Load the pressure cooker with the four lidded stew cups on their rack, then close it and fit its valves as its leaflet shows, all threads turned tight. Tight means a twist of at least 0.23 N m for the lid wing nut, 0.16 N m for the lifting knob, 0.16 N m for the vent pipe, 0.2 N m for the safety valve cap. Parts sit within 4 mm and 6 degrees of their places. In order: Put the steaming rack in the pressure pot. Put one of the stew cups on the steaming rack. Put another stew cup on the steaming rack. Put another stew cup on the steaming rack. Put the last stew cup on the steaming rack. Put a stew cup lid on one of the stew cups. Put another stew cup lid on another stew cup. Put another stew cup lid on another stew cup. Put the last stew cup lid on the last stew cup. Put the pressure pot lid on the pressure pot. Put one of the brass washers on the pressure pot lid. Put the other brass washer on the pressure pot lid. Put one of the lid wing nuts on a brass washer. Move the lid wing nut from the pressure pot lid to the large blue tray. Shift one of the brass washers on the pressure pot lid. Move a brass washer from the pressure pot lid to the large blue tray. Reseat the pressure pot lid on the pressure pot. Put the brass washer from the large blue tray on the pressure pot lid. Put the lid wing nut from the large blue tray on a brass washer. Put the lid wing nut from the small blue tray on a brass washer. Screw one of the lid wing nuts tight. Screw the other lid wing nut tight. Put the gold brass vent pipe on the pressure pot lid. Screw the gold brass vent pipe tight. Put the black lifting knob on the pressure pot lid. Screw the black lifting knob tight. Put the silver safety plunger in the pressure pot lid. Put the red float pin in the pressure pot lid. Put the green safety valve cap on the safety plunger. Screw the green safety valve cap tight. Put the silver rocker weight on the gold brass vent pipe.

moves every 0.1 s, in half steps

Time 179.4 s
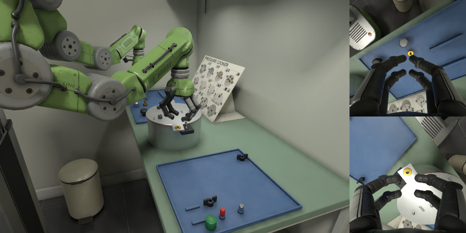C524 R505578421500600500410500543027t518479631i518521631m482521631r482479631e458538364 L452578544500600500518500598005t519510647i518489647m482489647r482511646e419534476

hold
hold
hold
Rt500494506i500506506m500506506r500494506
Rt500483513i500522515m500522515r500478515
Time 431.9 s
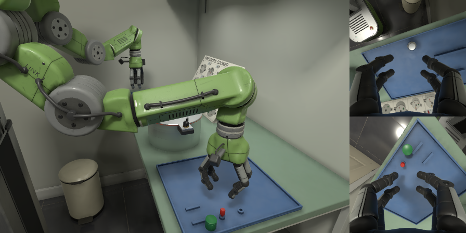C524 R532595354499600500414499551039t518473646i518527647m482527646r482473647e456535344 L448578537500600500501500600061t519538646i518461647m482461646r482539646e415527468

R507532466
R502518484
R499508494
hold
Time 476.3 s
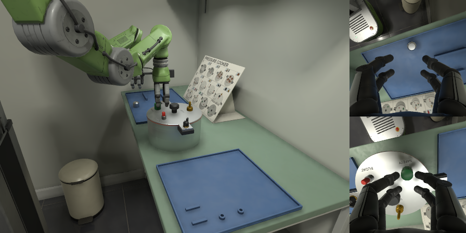C524 R486576461500600500474500597031t518476646i518523646m482522646r482478646e459525390 L448578537500600500501500600061t519538646i518461647m482461646r482539646e415527468

R489498511502384499500t500501500
R487498510502384499500
R485500506499384498500
R484498503499386498500
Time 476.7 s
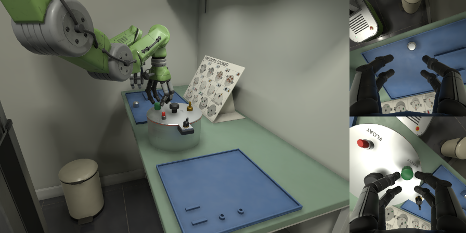C524 R484576464500600501417500556029t518478646i518523646m482522647r482478646e458523391 L448578537500600500501500600061t519538646i518461647m482461646r482539646e415527468

R482498499500386500500
R481498497500386500500
R482502494500384500500
R483508490500384500500
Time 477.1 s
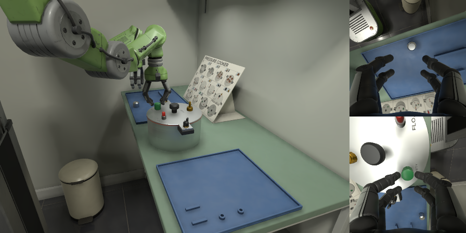C524 R481577464500600500405500468029t518478646i518523646m482522647r482478646e456522391 L448578537500600500501500600061t519538646i518461647m482461646r482539646e415527468

R486510487502390499500
R487510486502402499500
R492506491500432500500
R496502495500466500500
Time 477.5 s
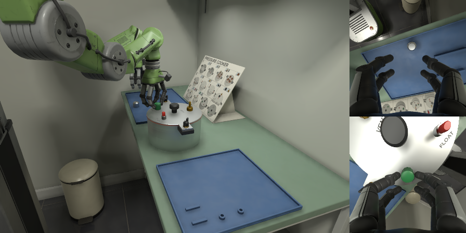C524 R478579462500600500445500416029t518478646i518523646m482522647r482478646e455522388 L448578537500600500501500600061t519538646i518461647m482461646r482539646e415527468

R498500496500488500500
hold
hold
R498500496500502500500t500502500i500498500m500497500r500502500
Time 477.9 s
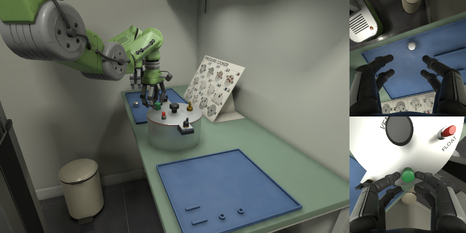C524 R478579462500600500450500414029t518478646i518523646m482522647r482478646e455522388 L448578537500600500501500600061t519538646i518461647m482461646r482539646e415527468

Rt500504500i500496500m500495500r500505500
R497500497500502500500t500504500i500496500
Rt500504500i500496500m500495500r500505500
R498498496t500499500i500501500m500495500r500505500
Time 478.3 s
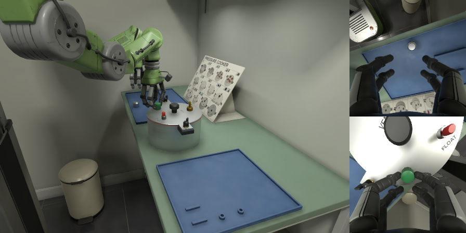C524 R478579462500600500449500414024t518480647i518520647m482517647r482483646e455522388 L448578537500600500501500600061t519538646i518461647m482461646r482539646e415527468

Ri500501500m500495500r500505500
Rm500495500r500505500
Rm500495500r500505500
Rm500495500r500505500
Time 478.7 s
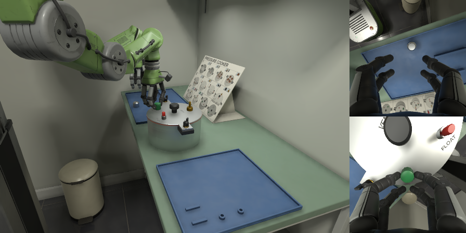C524 R478579462500600500449500414026t518479647i518521647m482511647r482489647e455522388 L448578537500600500501500600061t519538646i518461647m482461646r482539646e415527468

Rm500495500r500505500
Rm500495500r500505500
Ri500499500m500497500r500503500
Rt500513496i500482494m500484492r500516492
Rt500525489i500466483m500469479r500531479
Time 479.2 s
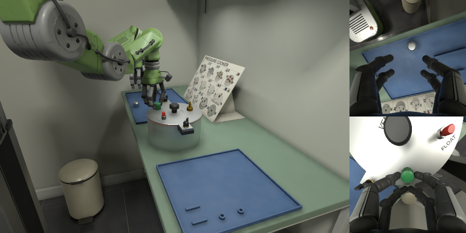C524 R478579462500600500449500414026t518479647i518520647m482507647r482493647e455522388 L448578537500600500501500600061t519538646i518461647m482461646r482539646e415527468

R499498498500506500500t500532483i500457473m500460468r500540468
R499498498500514500500
R503498501500532500500t500531483r500539470
R503498503500552500500
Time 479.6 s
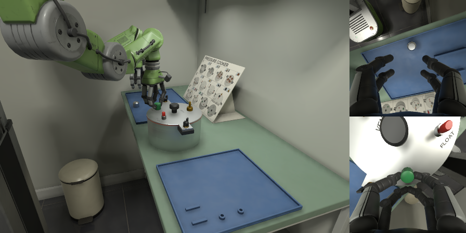C524 R478579462500600500443500418020t518482646i518517646m482505645r482495645e455522389 L448578537500600500501500600061t519538646i518461647m482461646r482539646e415527468

R507498506500578500500
R511498504500598500500
R514498503500608500500
R515498500500610500500
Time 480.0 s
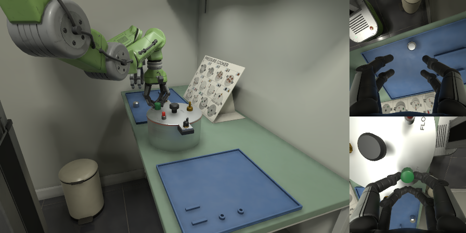C524 R481579464500600500404500472020t518482646i518517646m482505645r482496645e456523391 L448578537500600500501500600061t519538646i518461647m482461646r482539646e415527468

R514498498499610498500
R515498494499610498500
R513496490500610500500
R512498488502606499500
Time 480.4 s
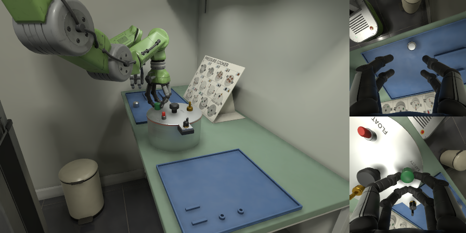C524 R484579464500600500412500547020t518482646i518517646m482505645r482496645e458524391 L448578537500600500501500600061t519538646i518461647m482461646r482539646e415527468

R508498488502586499500
R504496489500562500500
R502498490500550500500
R501498491500546500500
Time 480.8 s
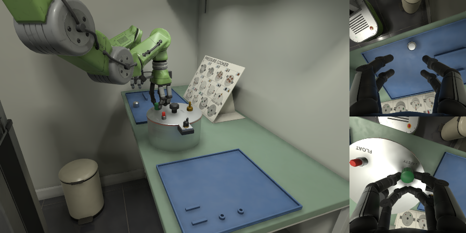C524 R486580462500600500442500581020t518482646i518518646m482505645r482496645e458525390 L448578537500600500501500600061t519538646i518461647m482461646r482539646e415527468

R500496489500546500500
R500496489500546500500
R500498489500546500500
R498498490500546500500
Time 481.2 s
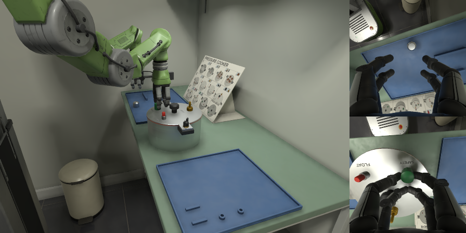C524 R486580461501600500475500597019t518482646i518518646m482505645r482496645e458527389 L448578537500600500501500600061t519538646i518461647m482461646r482539646e415527468

R498496490500546500500
R498496490501546502500
R498498490501544502500
R498498490500542500500
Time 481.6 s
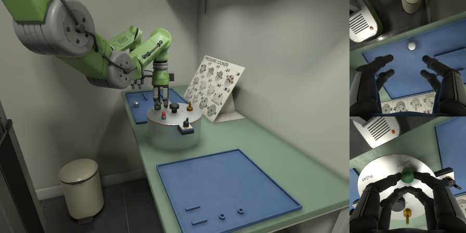C524 R486580460500600500503500600019t517482646i518518646m482505645r482496645e458528388 L448578537500600500501500600061t519538646i518461647m482461646r482539646e415527468

R497496493500528500500
R498496494500514500500
hold
hold
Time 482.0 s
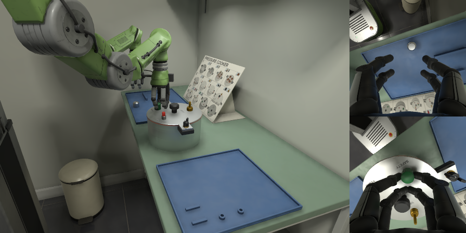C524 R486580459500600500519500598019t517482646i518518646m482505645r482496645e458528387 L448578537500600500501500600061t519538646i518461647m482461646r482539646e415527468

Rt502523489i499467482m500469479r500531479
Rt501508497i500488496m500488495r500512495
Rt500499500i500500501m500501500r500499500
Rt500499500i500501500
Rt500498499i500501499m500501499r500499499
Rt500498499i500501499m500501499r500499499
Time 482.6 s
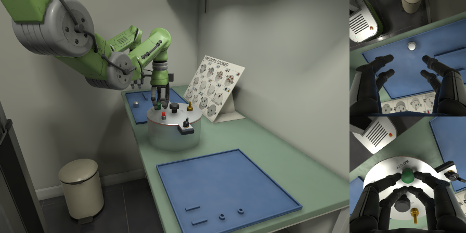C524 R486579459500600500520500598025t517479645i518521646m482507646r482493646e458528387 L448578537500600500501500600061t519538646i518461647m482461646r482539646e415527468

Rt500495500i500505500m500507500r500493500
Rt501495501i500506500m500513501r500487501
Rt501497501i500504500m500514501r500486501
Rt501500501i500500501
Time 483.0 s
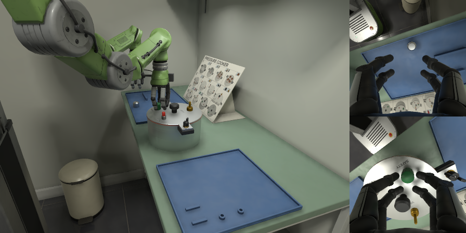C524 R486579459500600500520500598035t517475646i518526646m482520646r482481646e458528388 L448578537500600500501500600061t519538646i518461647m482461646r482539646e415527468

Rt501502500i500497500
Rt501502500
hold
hold
R499482498 L498502501
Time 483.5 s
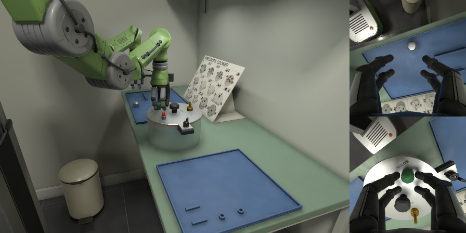C524 R486579459500600500520500598030t519477646i518523646m482523646r482478646e458528387 L448578537500600500501500600061t519538646i518461647m482461646r482539646e415527468

R500464496 L499510503
R509448481 L496540506
R522446460 L495570509
R542458430 L495584509
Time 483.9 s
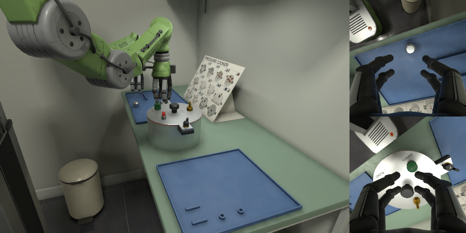C524 R489569454500600501520499598030t519477646i518523646m482523646r482478646e459527386 L448588539500600499501501600061t519538646i518461647m482461646r482539646e415528469

R558472406 L497580508
R567486391 L497560503
R570494385 L498538501
R570502383 L497516499
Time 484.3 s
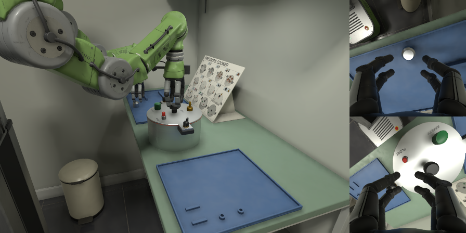C524 R501567435500600501520499598030t519477646i518523646m482523646r482478646e461529373 L448599541500600499501501600061t519538646i518461647m482461646r482539646e415530471

R569506386 L497506497
R569512388 L497502499
R569518388
R568528388
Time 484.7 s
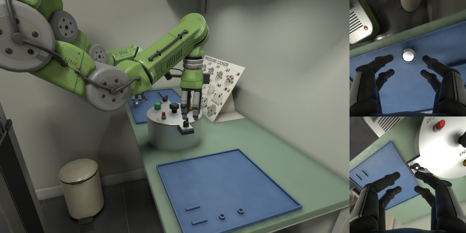C524 R516569410500600501520499598030t519477646i518523646m482523646r482478646e461531362 L447600541500600500501500600061t519538646i518461647m482461646r482539646e415531471

R567534391
R558536401
R549532416
R537526439
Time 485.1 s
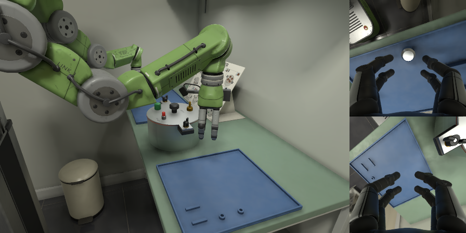C524 R526576393499600501520500598030t519477646i518523646m482523646r482478646e462534355 L448600541500600500501500600061t519538646i518461647m482461646r482539646e415531471

R524516459
R510508478
hold
hold
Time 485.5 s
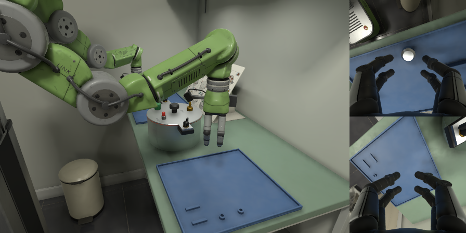C524 R529578388500600500520500598030t519477646i518523646m482523646r482478646e463535353 L448600541500600500501500600061t519538646i518461647m482461646r482539646e415531470

hold
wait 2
L500496496
hold
hold
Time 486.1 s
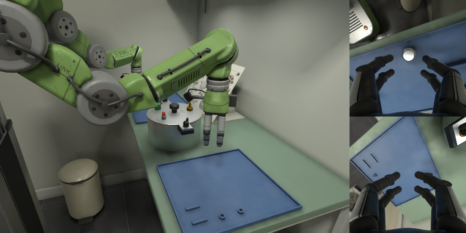C524 R529578388500600500520500598030t519477646i518523646m482523646r482478646e463535353 L448600540500600500501500600061t519538646i518461647m482461646r482539646e415531470

hold
L498504496t500495500i500505500m500505500r500495500
L498512496
L500524496t500495500i500505500m500505500r500495500
L501528497t500495500i500505500m500505500r500495500
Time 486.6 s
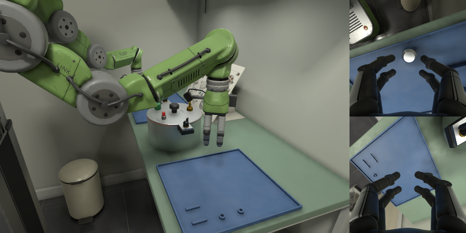C524 R529578388500600500520500598030t519477646i518523646m482523646r482478646e463535353 L448603540500600500501500600052t519534647i518465647m482465646r482535646e415531470

L499524498t500495500i500505500m500505500r500495500
L499518498t500495500i500505500m500505500r500495500
Lt500495500i500506500m500505500r500495500
Lt500495500i500506500m500505500r500495500
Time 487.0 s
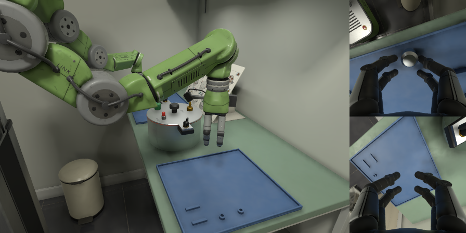C524 R529578388500600500520500598030t519477646i518523646m482523646r482478646e463535353 L448608540500600500501500600041t519528647i518471647m482471646r482529646e416531471

Lt499500500i500506500m500505500r500495500
Lt500501500i500506500m500505500r500495500
L499498498t500502500i500506500m500504500r500495500
Li500501500m500504500r500495500
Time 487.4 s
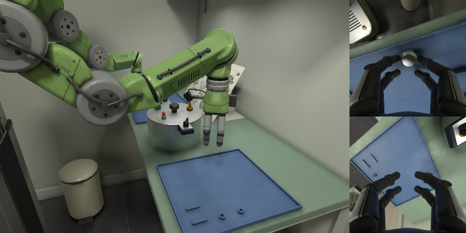C524 R529578388500600500520500598030t519477646i518523646m482523646r482478646e463535353 L448607540500600500501500600035t518528647i518477647m482476646r482524646e416531471

Lm500504500r500495500
Lm500504500r500495500
Lm500504500r500495500
Lm500504500r500495500
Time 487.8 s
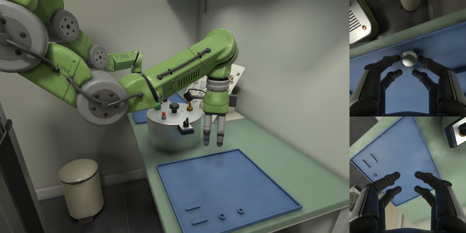C524 R529578388500600500520500598030t519477646i518523646m482523646r482478646e463535353 L448607540500600500501500600035t519528647i518477647m482481646r482517646e416531471

Lm500504500r500495500
Lm500504500r500495500
Lm500504500r500495500
Lm500504500r500495500
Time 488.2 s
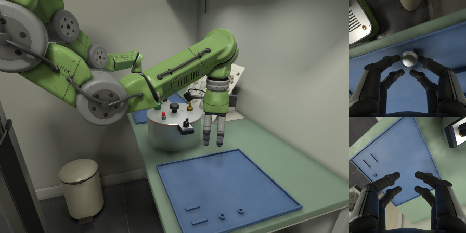C524 R529578388500600500520500598030t519477646i518523646m482523646r482478646e463535353 L448607540500600500501500600035t519528647i518477647m482486646r482512647e416531471

Lm500504500r500495500
Lm500504500r500495500
Lm500505500r500495500
Lm500505500
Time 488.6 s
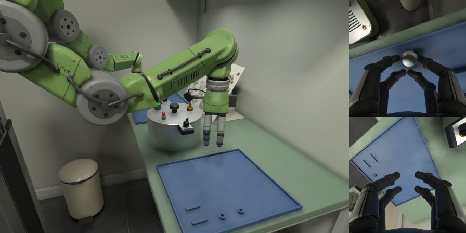C524 R529578388500600500520500598030t519477646i518523646m482523646r482478646e463535353 L448607540500600500501500600035t519528647i518477647m482490646r482507647e416531471

Lm500505500
Lt500494499i500509498m500507497r500492497
Lt500481494i500527489m500523486r500475485
Lt500471488i500541478m500536474r500462472
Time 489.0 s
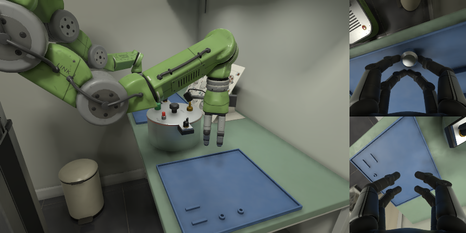C524 R529578388500600500520500598030t519477646i518523646m482523646r482478646e463535353 L448607540500600500501500600030t519526646i518479647m482493646r482504647e416531471

Lt500468485i500543473m500540469r500459466
Lt500467485i500543474r500459467
Lt500468485
hold
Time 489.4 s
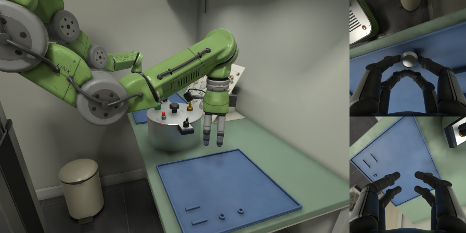C524 R529578388500600500520500598030t519477646i518523646m482523646r482478646e463535353 L448608540500600500501500600028t519524646i518480646m482494645r482503646e416531471

hold
L498492496
L498484496
L499474498
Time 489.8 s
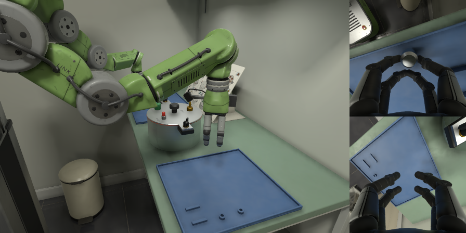C524 R529578388500600500520500598030t519477646i518523646m482523646r482478646e463535353 L448606540500600500501500600028t519524646i518480646m482494645r482503646e415531471

L499468498
L499470498
L499474498
L498484496
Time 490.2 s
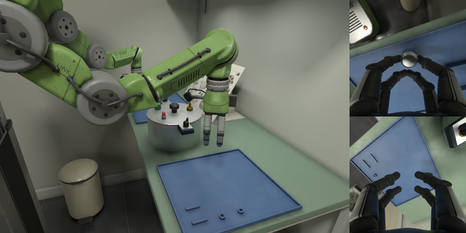C524 R529578388500600500520500598030t519477646i518523646m482523646r482478646e463535353 L448601540500600500501500600028t519524646i518480646m482494645r482503646e415531470

hold
hold
hold
L510490487
L521480473
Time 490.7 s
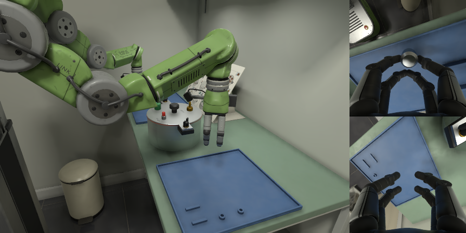C524 R529578388500600500520500598030t519477646i518523646m482523646r482478646e463535353 L449599539500600500501500600028t519524646i518480646m482494645r482503646e415531470

L540464457
L555452441
L567442428
L575438420498500501500
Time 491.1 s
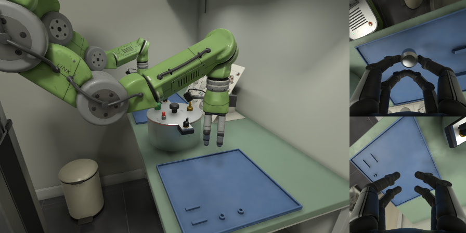C524 R529578388500600500520500598030t519477646i518523646m482523646r482478646e463535353 L460590527500600501501499600028t519524646i518480646m482494645r482503646e417532463

L579436416
L581436415
L580438413
L581438415498498501500
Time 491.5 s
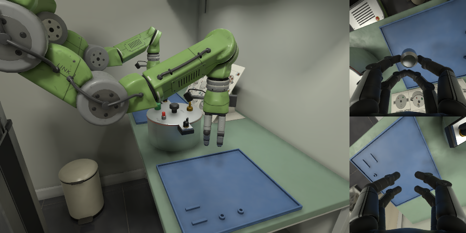C524 R529578388500600500520500598030t519477646i518523646m482523646r482478646e463535353 L476577509500600501501499600028t519524646i518480646m482494645r482503646e422530456

L582442413
L584444412
L585456409
L587466408
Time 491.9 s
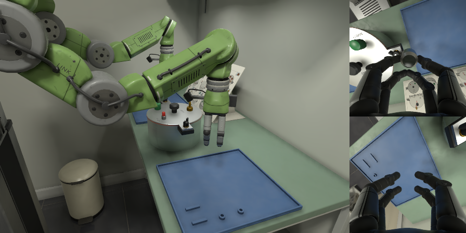C524 R529578388500600500520500598030t519477646i518523646m482523646r482478646e463535353 L493568491499600500500500600028t519524646i518480646m482494645r482503646e429526452

L588478406497498499500
L590486405
L590494405499498498500
L589496408
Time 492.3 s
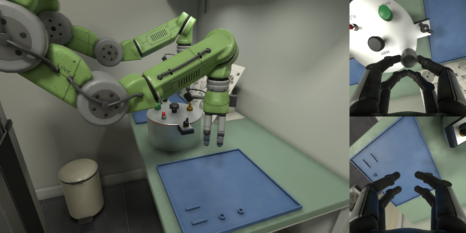C524 R529578387500600500520500598030t519477646i518523646m482523646r482478646e463535353 L510566474499600500499500600028t519524646i518480646m482494645r482503646e440523447

L579498416
L565502429
L544506451
L526508469
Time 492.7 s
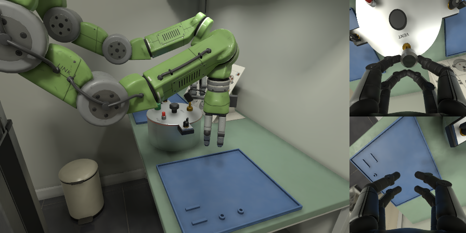C524 R530578387500600500520500598030t519477646i518523646m482523646r482478646e463535353 L524567458499600500498500600028t519524646i518480646m482494645r482503646e450521442

L512506486
hold
hold
hold
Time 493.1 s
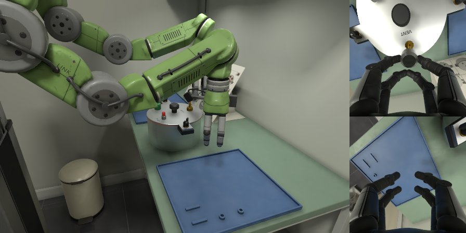C524 R529578387500600500520500598030t519477646i518523646m482523646r482478646e463535353 L525568457500600500498500600028t519524646i518480646m482494645r482503646e451521442

L497498499
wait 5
L496498502
hold
L496498502
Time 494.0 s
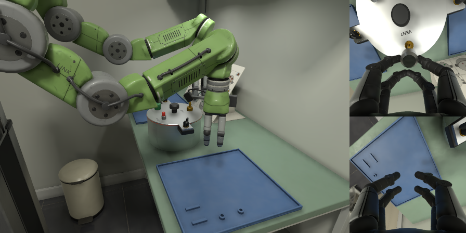C524 R529578387500600500520500598030t519477646i518523646m482523646r482478646e463535353 L525568457500600500498500600028t519524646i518480646m482494645r482503646e451521442

hold
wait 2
L493498499
L487500499
L482500499
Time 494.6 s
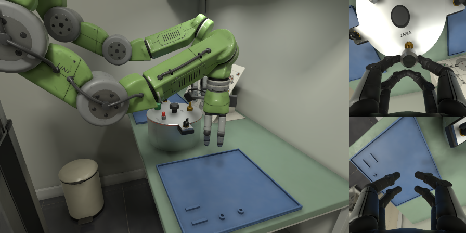C524 R529578387500600500520500598030t519477646i518523646m482523646r482478646e463535353 L525568457500600500499500600028t519524646i518480646m482494645r482503646e450521442

L480500500
L480500500
L483500501
L491502499
